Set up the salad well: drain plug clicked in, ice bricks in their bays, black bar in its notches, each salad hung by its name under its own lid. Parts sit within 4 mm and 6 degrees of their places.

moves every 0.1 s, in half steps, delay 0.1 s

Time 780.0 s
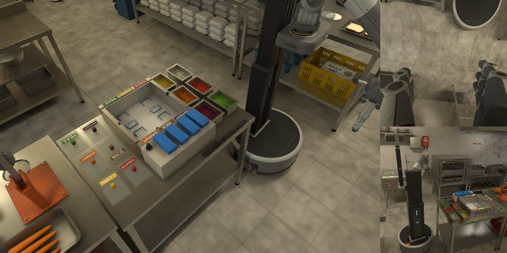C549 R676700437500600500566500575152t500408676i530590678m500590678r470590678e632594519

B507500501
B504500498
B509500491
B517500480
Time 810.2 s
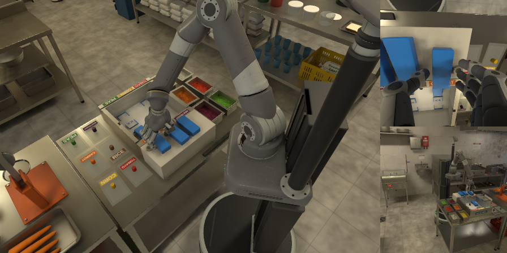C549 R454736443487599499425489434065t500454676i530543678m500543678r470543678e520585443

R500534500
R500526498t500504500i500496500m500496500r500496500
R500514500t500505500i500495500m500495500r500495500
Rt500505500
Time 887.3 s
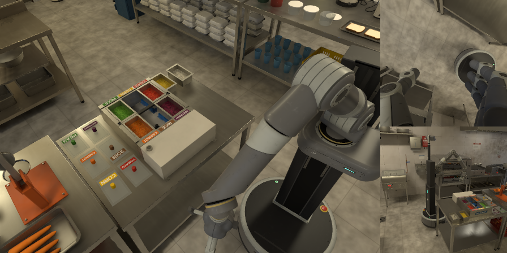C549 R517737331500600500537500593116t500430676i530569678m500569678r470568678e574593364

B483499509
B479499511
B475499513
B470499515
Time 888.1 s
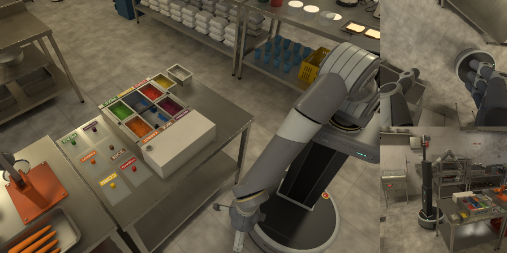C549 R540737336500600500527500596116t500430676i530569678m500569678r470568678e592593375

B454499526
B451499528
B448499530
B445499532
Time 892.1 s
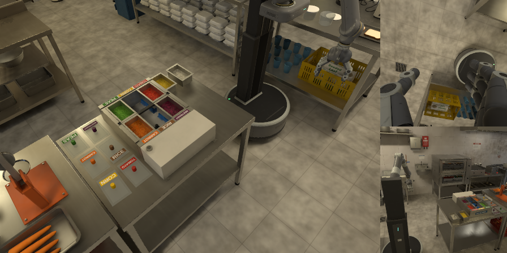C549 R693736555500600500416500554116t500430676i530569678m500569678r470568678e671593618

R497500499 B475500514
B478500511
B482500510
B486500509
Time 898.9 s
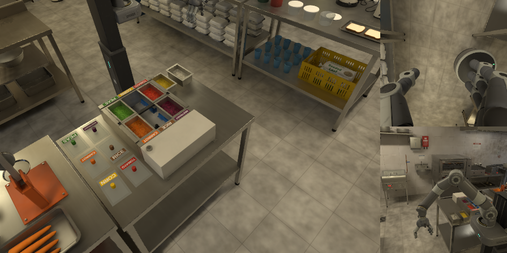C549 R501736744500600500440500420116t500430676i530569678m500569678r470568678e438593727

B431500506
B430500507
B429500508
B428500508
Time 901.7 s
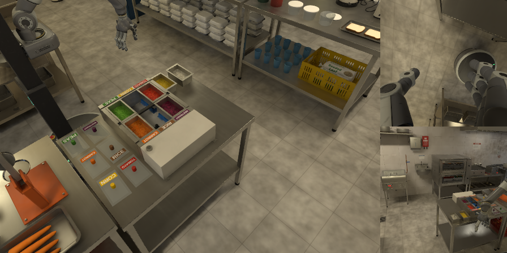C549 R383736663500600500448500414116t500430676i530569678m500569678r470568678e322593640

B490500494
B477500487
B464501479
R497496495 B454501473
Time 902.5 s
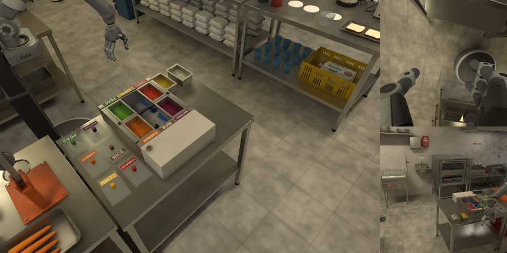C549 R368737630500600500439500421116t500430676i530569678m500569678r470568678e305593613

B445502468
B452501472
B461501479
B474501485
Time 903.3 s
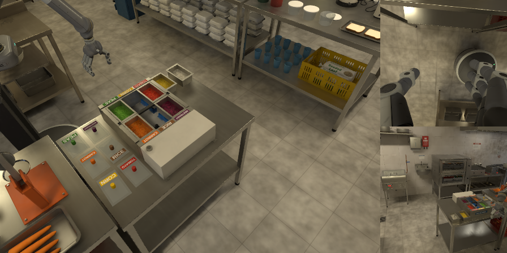C549 R347736594500600500429500429116t500430676i530569678m500569678r470568678e282593586

R503502497 B531499462
B540498451
R503502497 B547498443
B554497436
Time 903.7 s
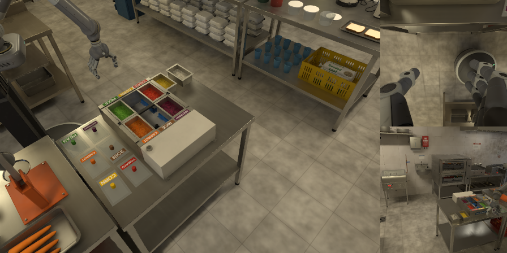C549 R361736584500600500422500437116t500430676i530569678m500569678r470568678e296593583

R501500498 B558496430
B562496427
B564496426
B564496425
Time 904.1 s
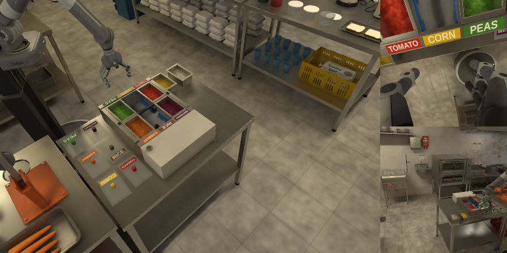C549 R385736559500600500411500455116t500430676i530569678m500569678r470568678e321593572

B562496426
B558496430
B553496436
B548497444
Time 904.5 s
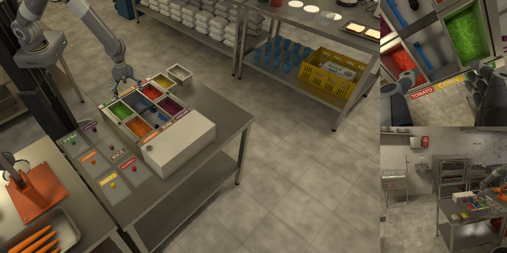C549 R405736528500600500403500477116t500430676i530569678m500569678r470568678e345593555

B541498454
R500500502 B532498464
B522499474
R498498502 B512499487
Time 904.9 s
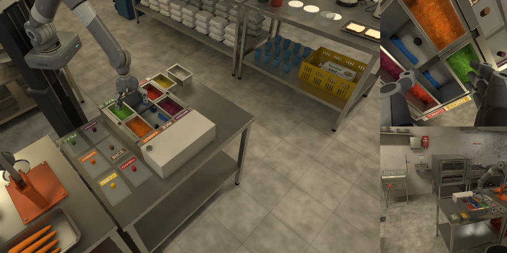C549 R414737506500600500400500491116t500430676i530569678m500569678r470568678e359593541

R499498506
R500498504
hold
hold
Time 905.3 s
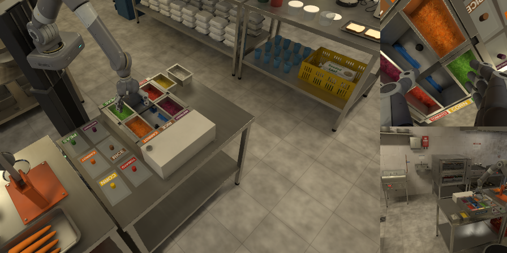C549 R415736503500600500400500494116t500430676i530569678m500569678r470568678e361593539

hold
hold
R508492515 B500500500
R518484534500498500500
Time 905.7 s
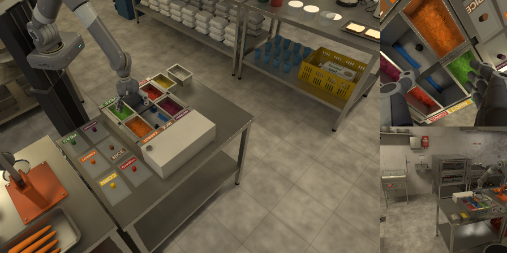C549 R415736502500600500400500494116t500430676i530569678m500569678r470568678e361593539

R535486564500492500500
R548494590502488500500
R558502607502484500500
R561508616502478502500e529512546
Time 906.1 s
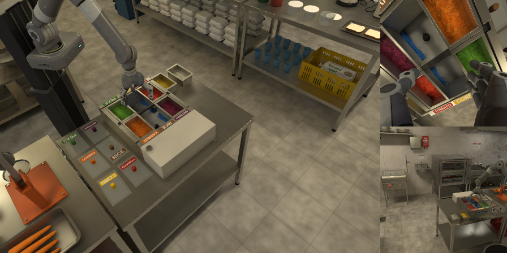C549 R422734516500600501401500489116t500430676i530569678m500569678r470568678e363592546

R563510618502476502500e531518542
R563512616502474500500
R563516616504472500500
R563518616504470500500
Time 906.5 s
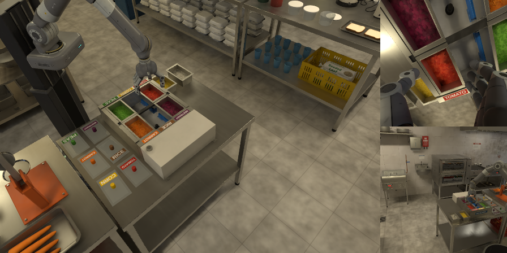C549 R436736541498600502404499471116t500430676i530569678m500569678r470568678e370596557

R563518616502472500500
R561518616502472500500e537544543
R561520616502472500500e538550541
R562524614502474500500
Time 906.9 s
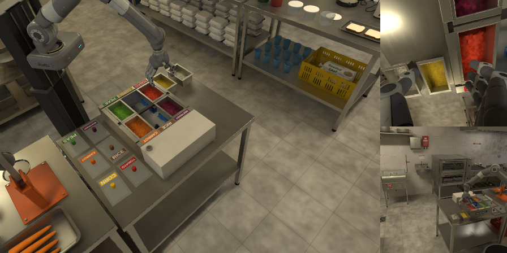C549 R450740567497600503413498451116t500430676i530569678m500569678r470568678e379605567

R564526614504476500500
R562528614504480500500
R555530601502484500500
R546530588500488498500
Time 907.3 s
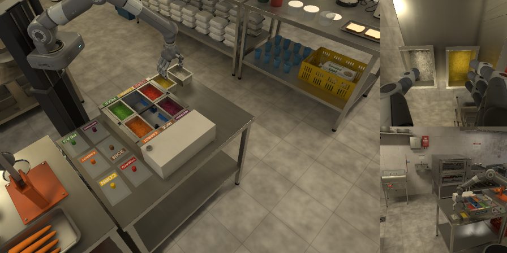C549 R463746592494600504424498436116t500430676i530569678m500569678r470568678e388620578

R533526562500494498500
R522520537
R510514515
R504510504
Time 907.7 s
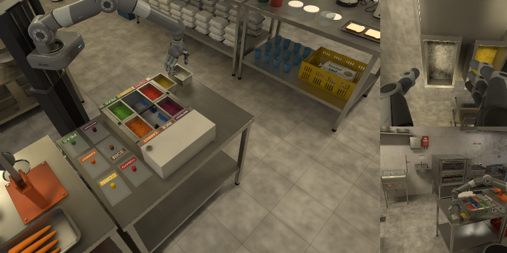C549 R471752607493600503427497431116t500430676i530569678m500569678r470568678e392633587

hold
hold
hold
hold
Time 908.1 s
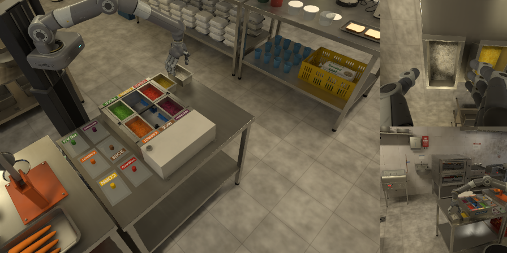C549 R472753608494600504427498431116t500430676i530569678m500569678r470568678e392634587

R502512502
R502526504
R500536504
R500538500
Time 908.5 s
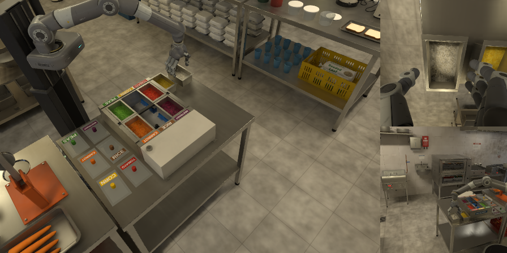C549 R472757608494600504427498431116t500430676i530569678m500569678r470568678e393637588

R500532500
R500524500t500505500i500496500m500496500r500496500
R500512500i500495500m500495500r500495500
Rt500505500i500495500
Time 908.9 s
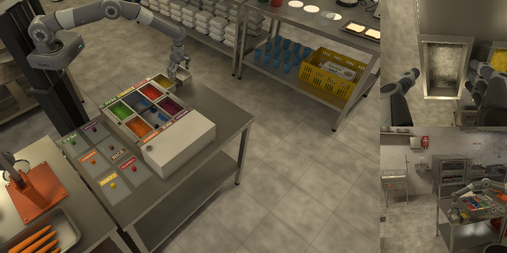C549 R472763609494600504427498431113t500431676i530567678m500567678r470567678e394642588

Ri500495500m500495500r500495500
Ri500495500m500495500r500495500
Rt500502500i500495500m500495500r500495500
Rt500503500i500495500m500495500r500501500
Rt500499500i500495500m500501500r500501500
Rt500502500i500499500m500499500r500498500
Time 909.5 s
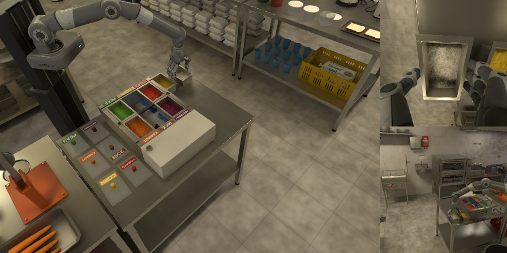C549 R472763608494600504427498431104t500434676i530559678m500561678r470562678e394642588

Rt500508500i500497500m500496500r500494500
Rt500515500i500494500m500492500r500492500
Ri500493500r500492500
R500496500t500516500i500491500m500491500r500490500
R500480500i500491500m500490500e499488492
R498458496
R494430479m500491500
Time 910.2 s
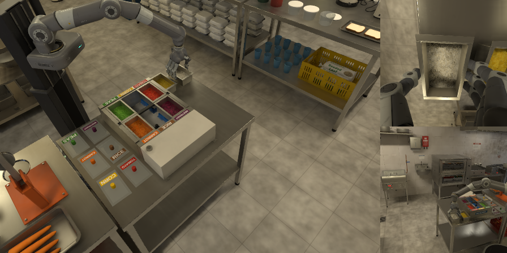C549 R472761609494600504427498431100t500436676i530558678m500559678r470560678e394641587

R489408458
R484404432
R476414409500496500500
R472430392500480502500
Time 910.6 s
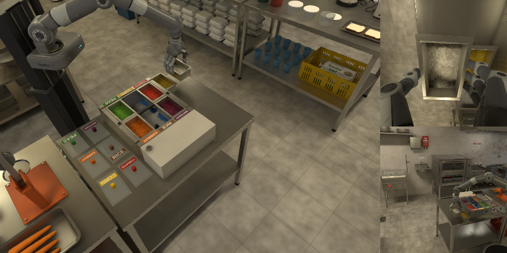C549 R469743597495600504428499431100t500436676i530558678m500559678r470560678e390625582

R470440388500460502500
R472452392500436502500e476458429
R473462400500418502500
R476470409500412502500
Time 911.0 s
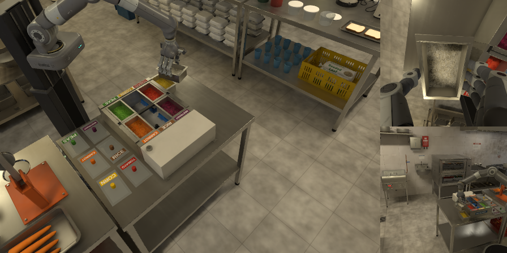C549 R463731574494600502459499409100t500436676i530558678m500559678r470560678e383611568

R477476417500410502500
R479480421500410502500
R479482423498412502500
R478484425498412500500
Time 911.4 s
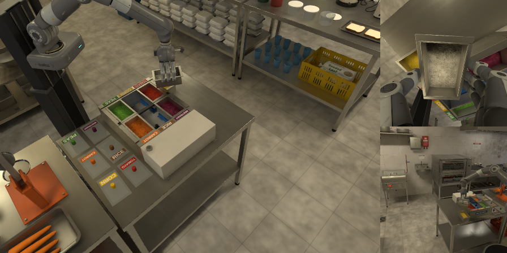C549 R458726555494600497526499404100t500436676i530558678m500559678r470560678e378606556

R480486429500410500500e472484444
R480488427500412502500e472490443
R480488425500414502500
R478492427500412502500
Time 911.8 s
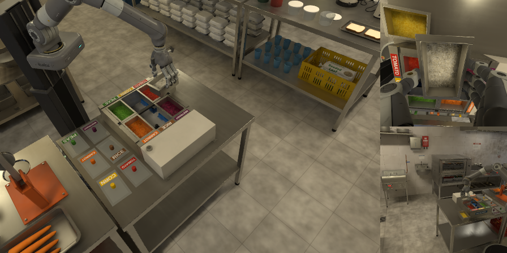C549 R454724539497600493582498442100t500436676i530558678m500559678r470560678e372603544

R478492427500412500500
R477496423500414500500
R479496419500416500500
R475502415500418500500
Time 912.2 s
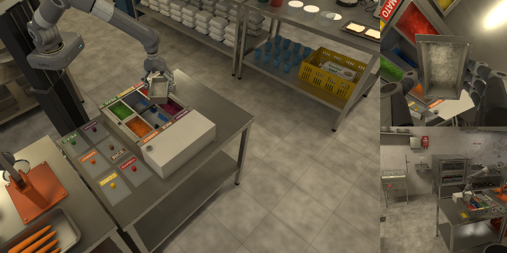C549 R448723520503600493599498514100t500436676i530558678m500559678r470560678e363601529

R476504409500420500500e462516429
R474514407500428502500
R476522409500442500500
R481528433500466500500
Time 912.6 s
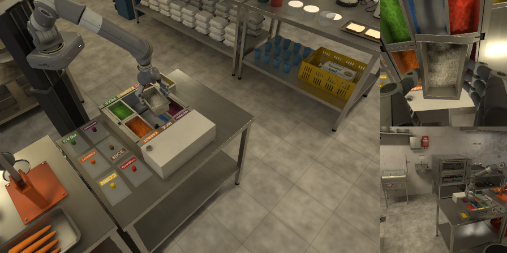C549 R444726502505600495580499560100t500436676i530558678m500559678r470560678e357605518

R490524463500488500500
R496518485
R498510496
R500504500
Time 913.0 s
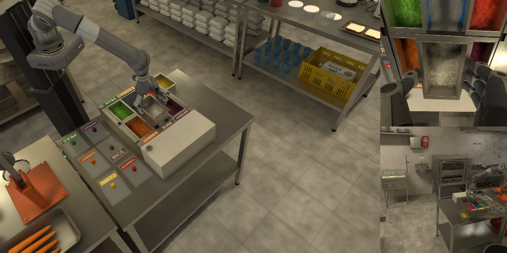C549 R442731494506600497573498568100t500436676i530558678m500559678r470560678e355609512

hold
hold
R498496500498498500500
hold
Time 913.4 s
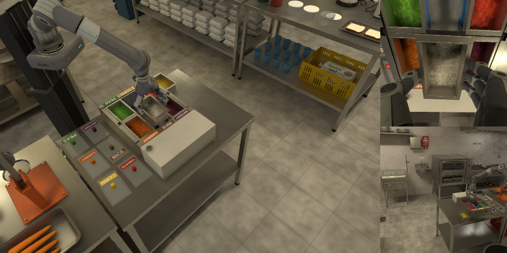C549 R442732494506600496573499568100t500436676i530558678m500559678r470560678e355610512

hold
R500498502
hold
hold
hold
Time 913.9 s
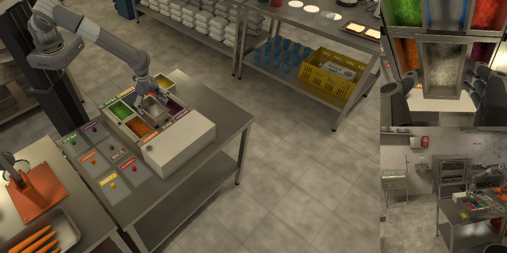C549 R442732494506600496573499569100t500436676i530558678m500559678r470560678e355610512

R504510504
R507524507498498500500
R507544505
R504558502t500512500i500495500m500494500r500494500
R498550500t500504500i500498500m500498500r500498500
